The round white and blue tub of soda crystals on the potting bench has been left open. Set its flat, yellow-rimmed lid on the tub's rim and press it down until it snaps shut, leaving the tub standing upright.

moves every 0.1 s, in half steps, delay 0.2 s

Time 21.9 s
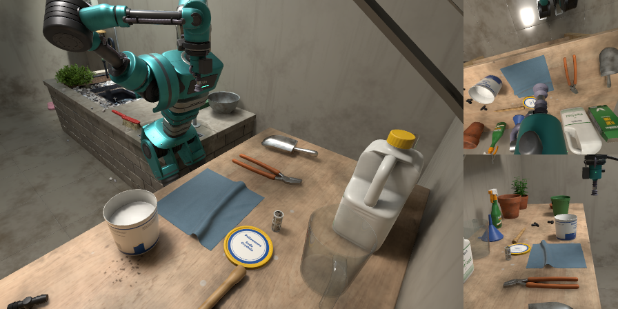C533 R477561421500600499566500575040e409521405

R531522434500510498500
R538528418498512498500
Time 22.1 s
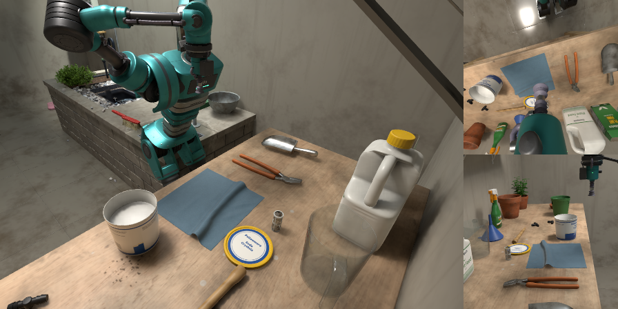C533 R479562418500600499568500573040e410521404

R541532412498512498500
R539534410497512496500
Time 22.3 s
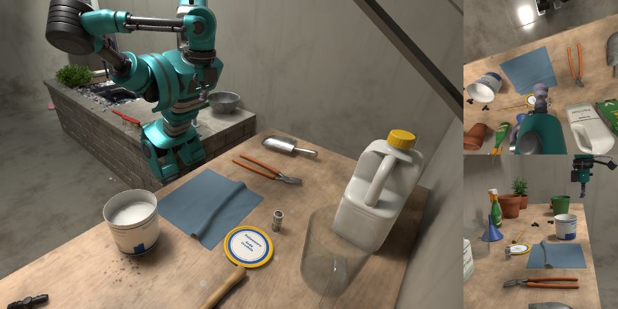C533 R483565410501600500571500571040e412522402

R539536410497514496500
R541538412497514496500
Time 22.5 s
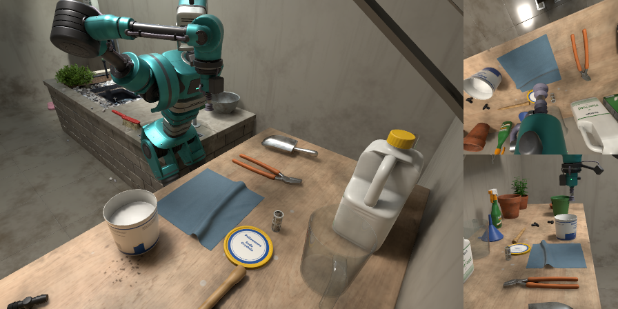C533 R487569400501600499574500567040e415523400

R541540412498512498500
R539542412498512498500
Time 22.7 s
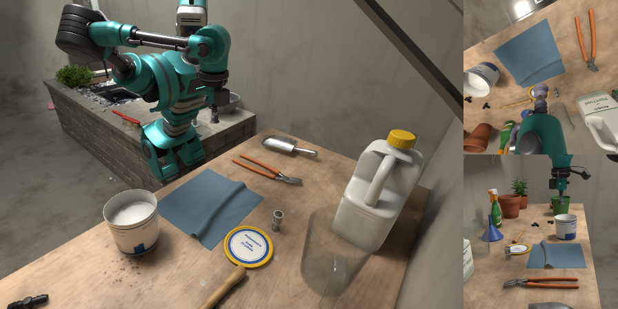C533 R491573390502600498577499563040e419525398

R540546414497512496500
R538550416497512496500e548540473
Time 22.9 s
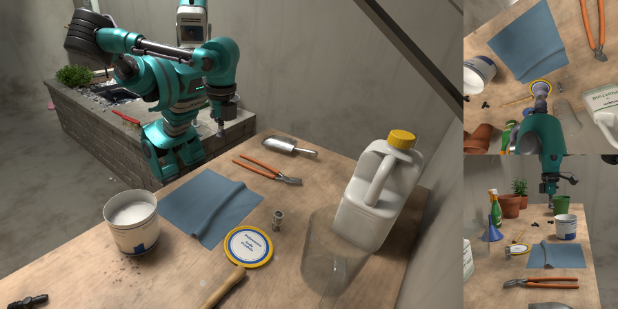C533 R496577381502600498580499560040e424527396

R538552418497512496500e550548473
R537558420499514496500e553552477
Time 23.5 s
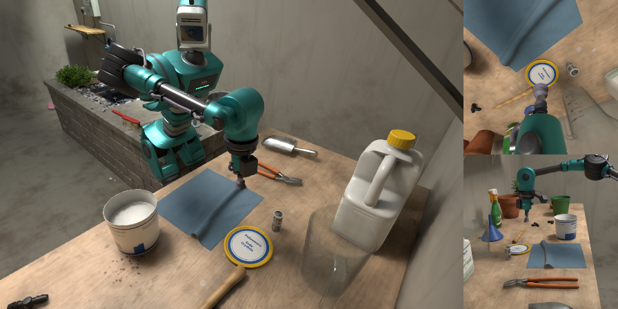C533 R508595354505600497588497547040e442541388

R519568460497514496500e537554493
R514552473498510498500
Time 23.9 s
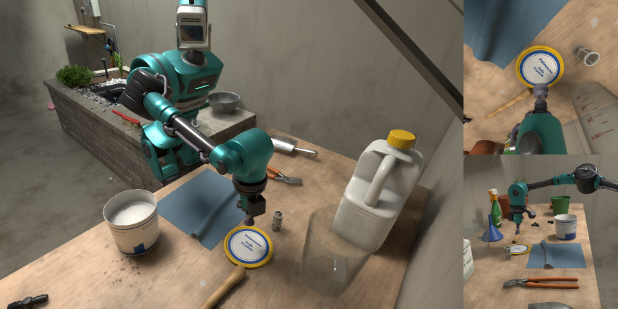C533 R512610344506600495592496539040e452553386

hold
hold
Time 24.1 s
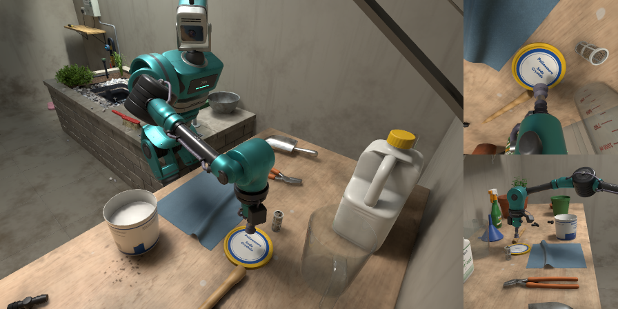C533 R513613343506600494593496537040e454557386

hold
R500510500500500500460
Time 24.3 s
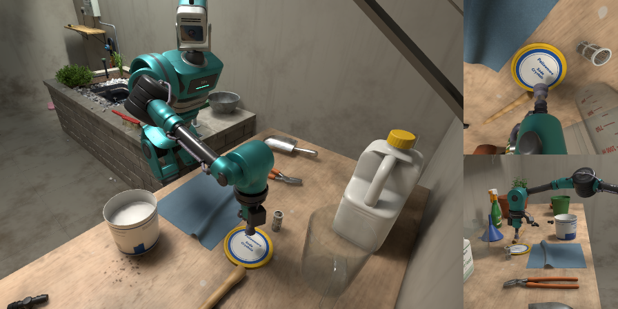C533 R513614343507600494593496537040e454557386

R500524500
R500538500
R500546502
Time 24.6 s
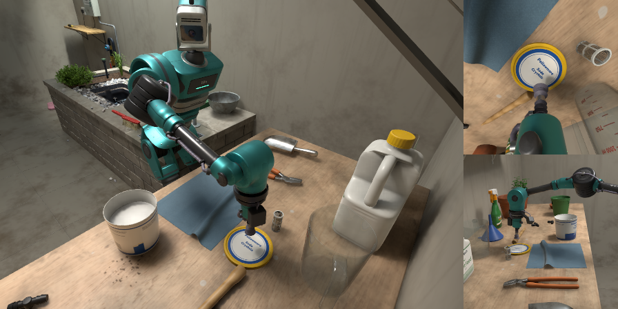C533 R513615343507600494593496537040e454557386

R500542500
R500534500
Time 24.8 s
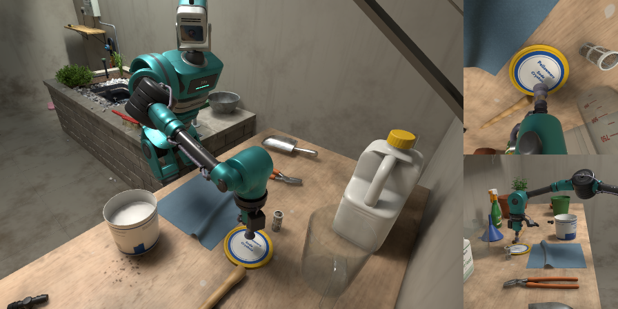C533 R513619343506600494593496537000e454559386

R500522500
R500512500
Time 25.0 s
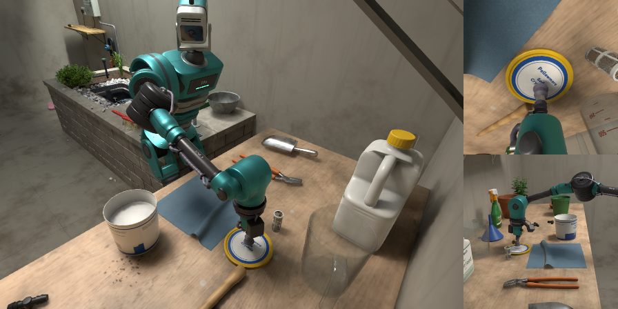C533 R513624343506600494593496537000e455562386

R498508500
hold
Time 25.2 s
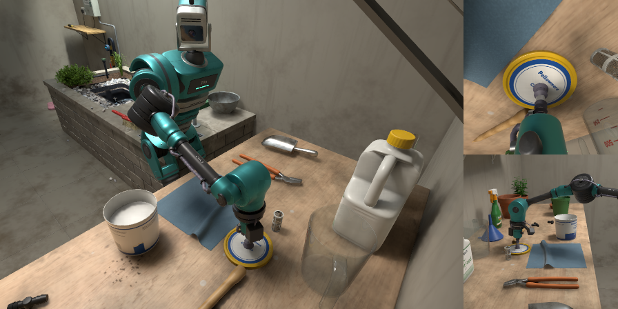C533 R513626343507600494593496537000e455563386

hold
R498492500
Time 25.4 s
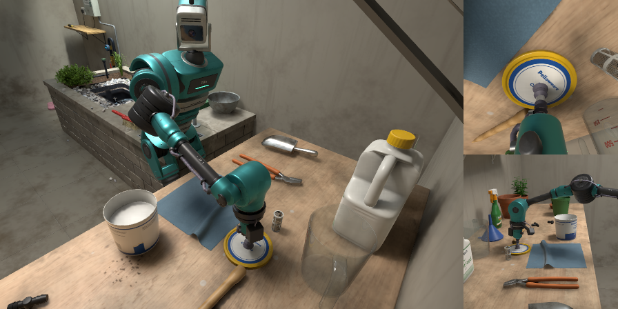C533 R513626343506600494593496537000e455563386

R498472500
R496444501
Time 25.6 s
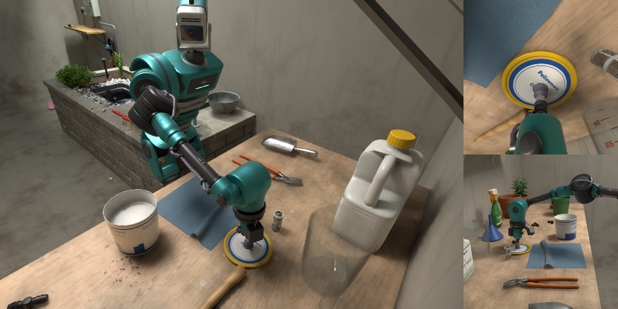C533 R513626343506600494593496537000e456563386

R492428501
R490440502
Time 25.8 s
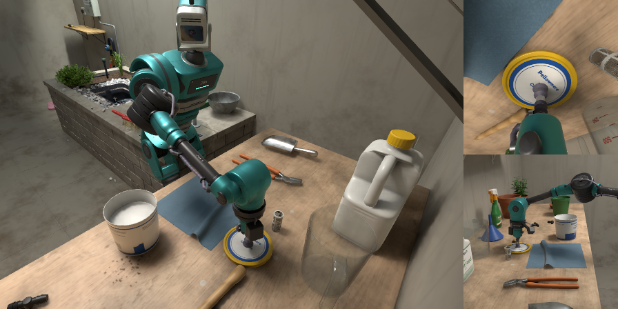C533 R513624343506600494593496537000e455561386

R490462500
R494482499
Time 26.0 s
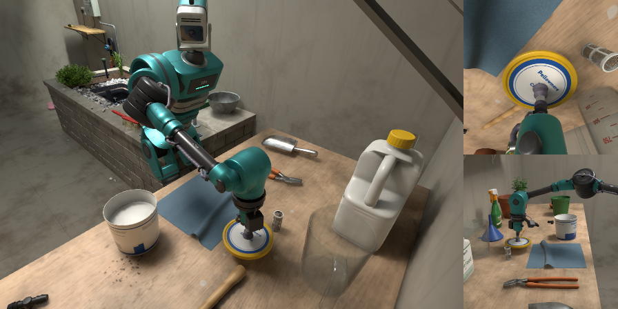C533 R512616343507600494593496537000e453557386

hold
hold
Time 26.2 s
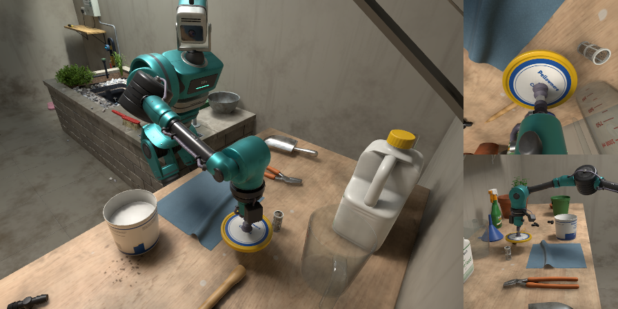C533 R511611343507600494593496537000e452554386

hold
R492486501
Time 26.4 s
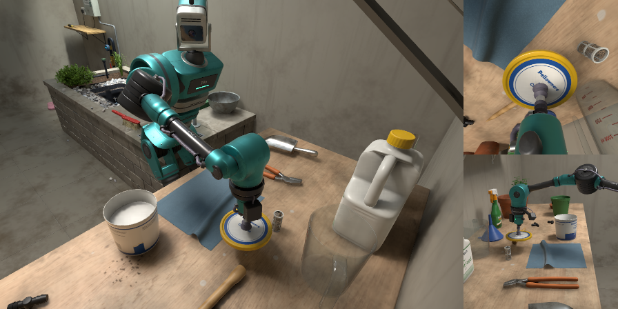C533 R511611343506600494593496537000e451554386

R480468501
R456446502
R434436503502500502500
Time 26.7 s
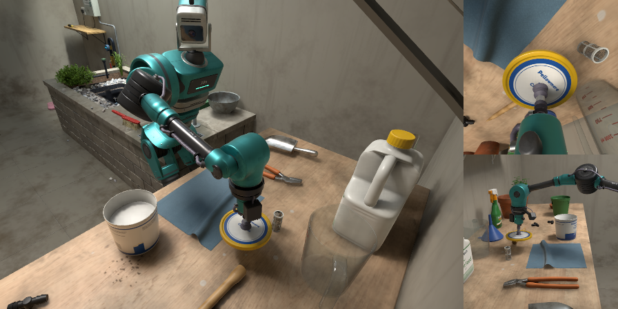C533 R510610343506600494593496537000e450553386

R416436507
R406444506
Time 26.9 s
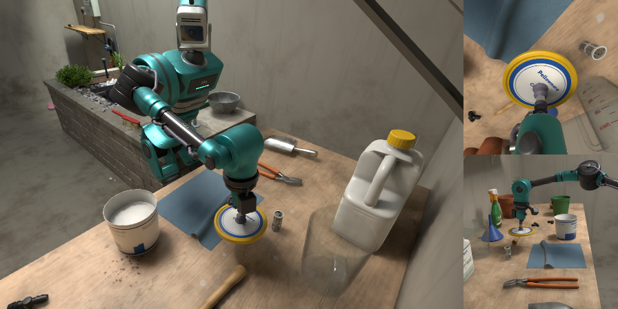C533 R506604343507600494593496537000e446549386

R400452507500500502500
R395462506501500504500e404498511
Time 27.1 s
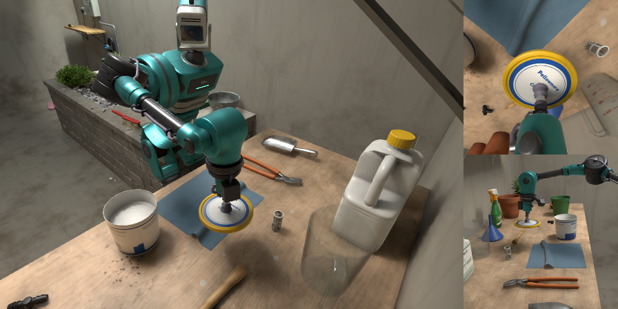C533 R497597344506600495593496537000e437545386

R394468506
R391472505
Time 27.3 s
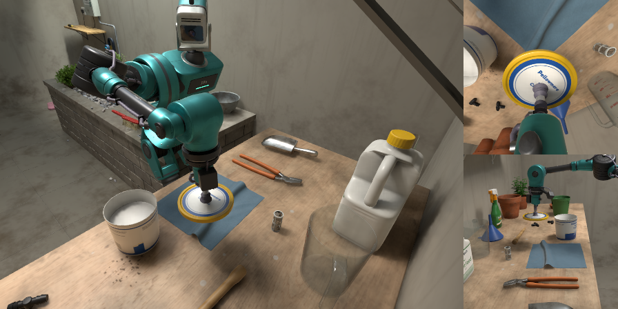C533 R486591345506600494593496537000e426542387

R392480507503500504500
R397490506
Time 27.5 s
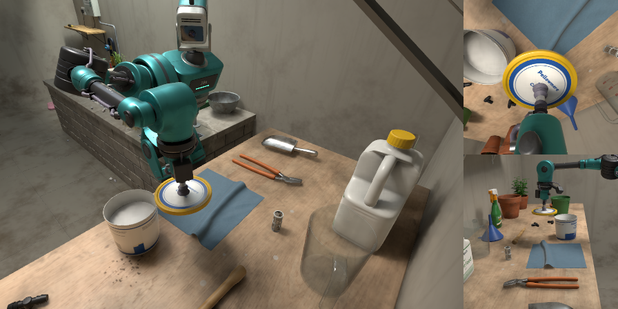C533 R474588345505600494593497537000e415543389

R414504505
R434516503
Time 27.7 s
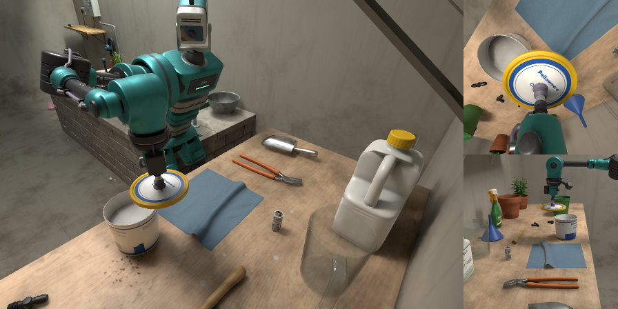C533 R462585346505600495593497537000e405546391

R462522503
R486522500501500504500
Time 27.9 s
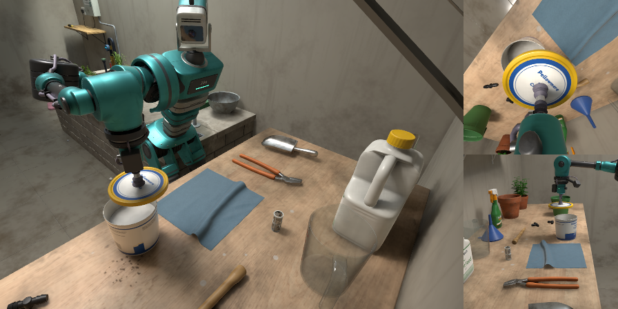C533 R453586347505600495593497537000e397551393

R498512500
R500504500
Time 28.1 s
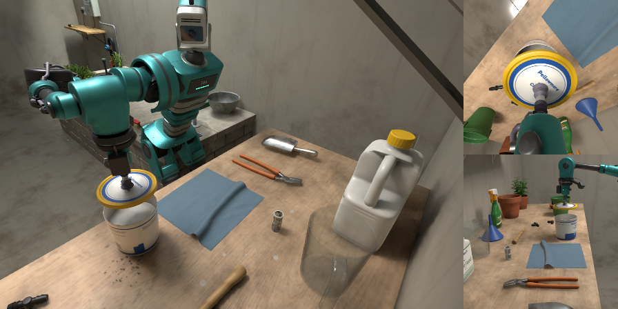C533 R448588347504600496593498537000e394555394

hold
hold
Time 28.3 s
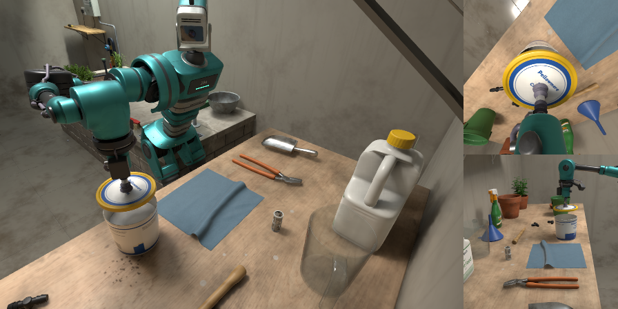C533 R448589347503600496593499537000e394555394

R500514500
R500528500
R500536500
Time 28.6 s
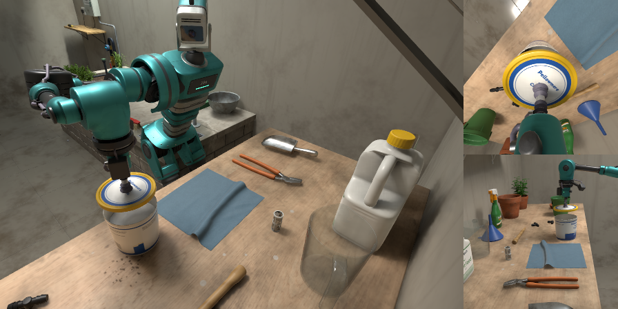C533 R448590347503600496593499537000e394555394

R500538500
R500532500
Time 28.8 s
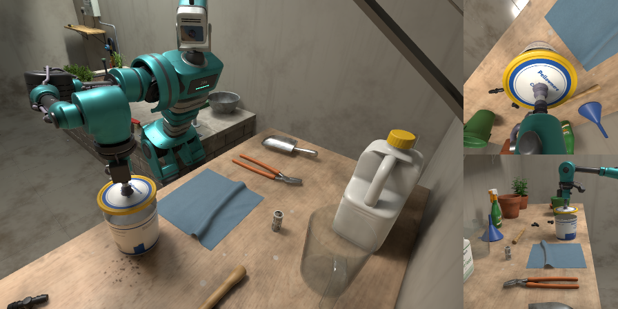C533 R448593347503600496593499537000e393556394

R500526498
R500526500
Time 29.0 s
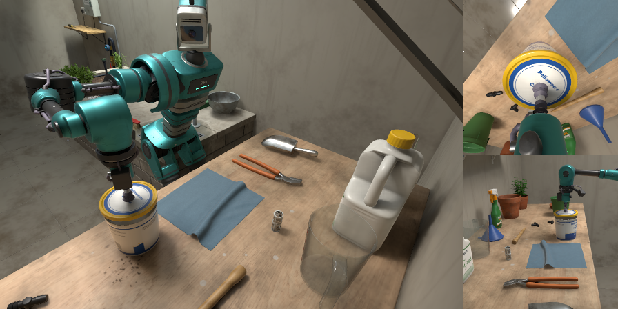C533 R448597347503600496593499537000e393558394

R500528500
R498532500
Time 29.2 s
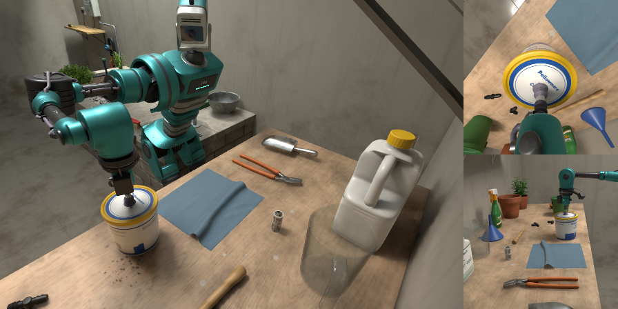C533 R448600347503600496593499537000e393559393

R498538500
R498538500
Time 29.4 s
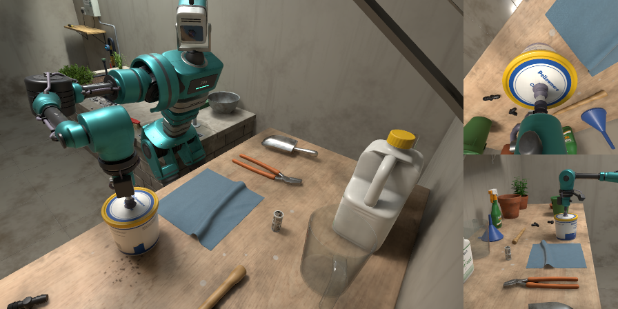C533 R448601347503600495593499537000e393559393

R498536500
R498536500
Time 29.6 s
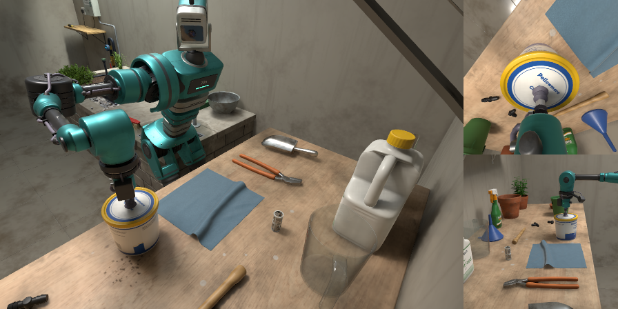C533 R448603347503600495593499537000e393560393

hold
R498524500
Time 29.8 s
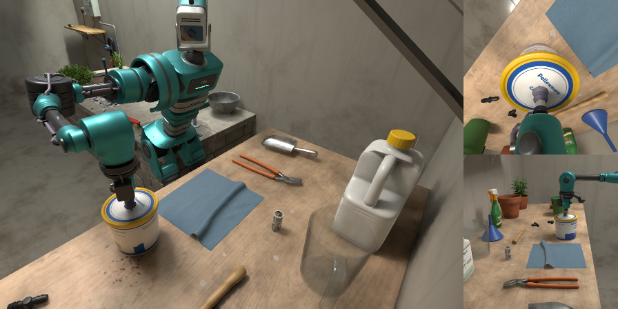C533 R448603347504600495593498537000e393560393

R498512500
R500498500
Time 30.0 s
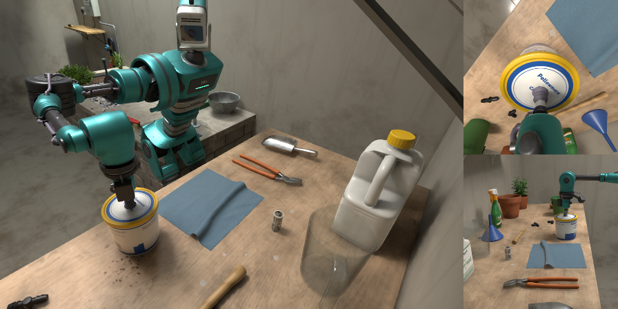C533 R448603347504600495593498537000e393560393

R500488500
R500486500
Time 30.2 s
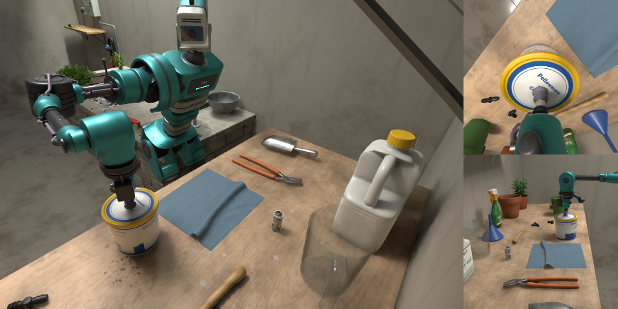C533 R448603347503600496593499537000e393560393

hold
hold
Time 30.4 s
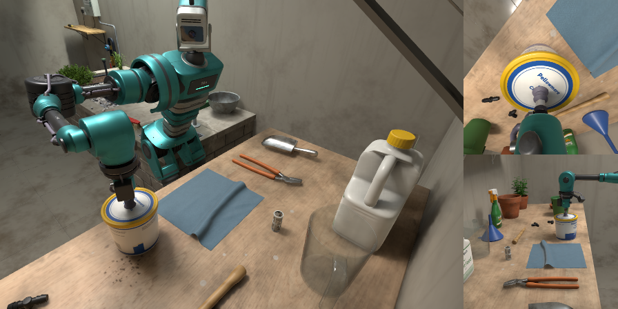C533 R448602347503600496593499537000e393560393

hold
R500498500
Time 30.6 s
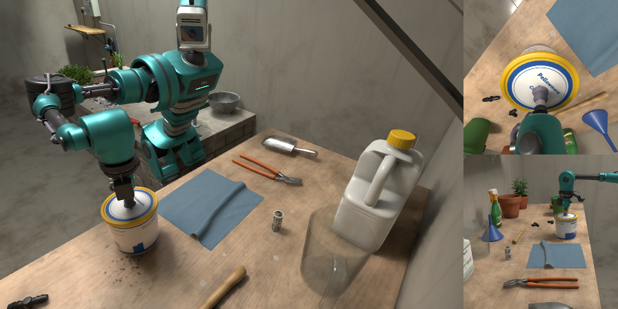C533 R448602347503600496593499537000e393559393

R500502500500500500530
R500502502
hold
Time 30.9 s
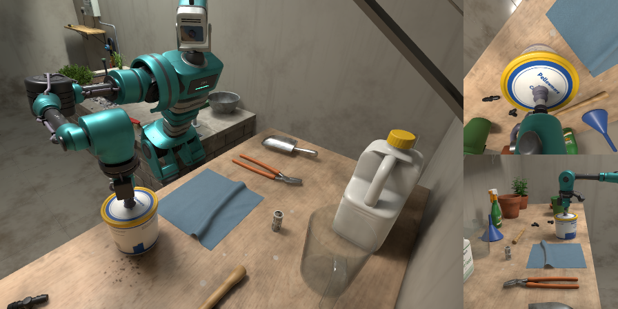C533 R448602347503600496593499537000e393559393

hold
R498502500
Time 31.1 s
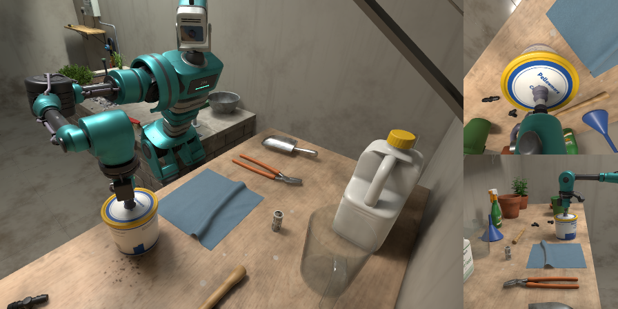C533 R448602347503600496593499537000e393559393

R498494500
R498478502
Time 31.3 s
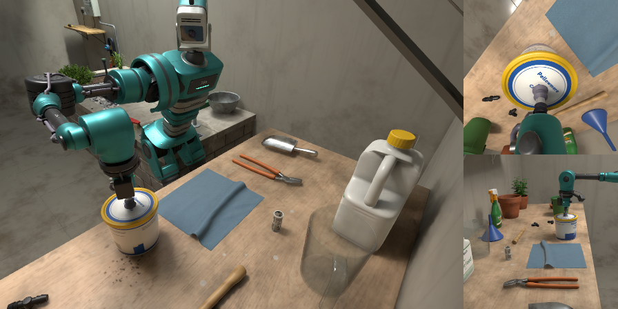C533 R448602347503600496593499537040e393559393

R499452504
R499430508
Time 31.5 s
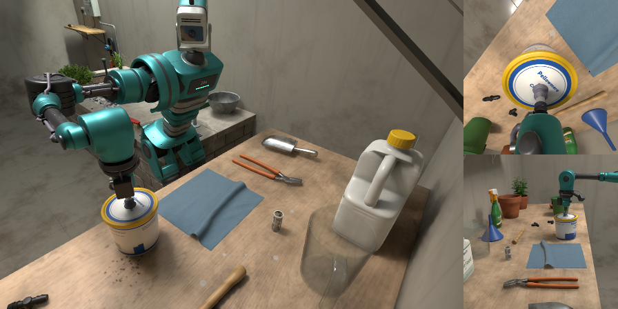C533 R448601347503600496593499537040e393559394

R498416521e499484504
R497416531
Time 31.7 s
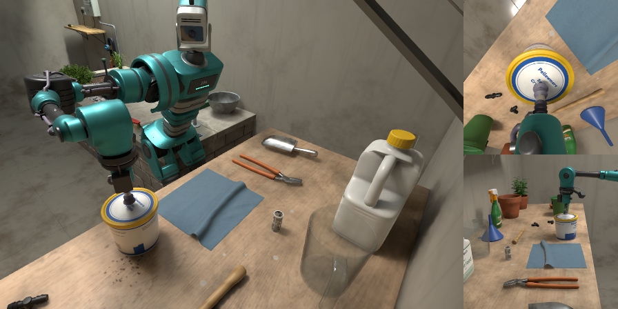C533 R448596347503600496593499537040e393558394

R495438529
R496464523500500500500
